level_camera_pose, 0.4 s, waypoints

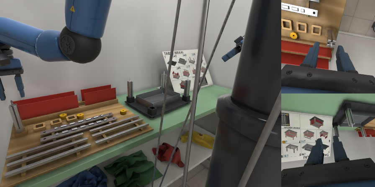R 452 110 832, -62 70 35, -49 0 -87, 26. L -448 193 501, 0 100 0, -83 0 -56, 43. Base. Camera 362, 0 35 94, 100 0 0
R613528458438570535451500413026 L388548375500600500417500444043 B500500500

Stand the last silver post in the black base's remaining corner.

R613528458438570535452501412026 L386548374500600500417500445043
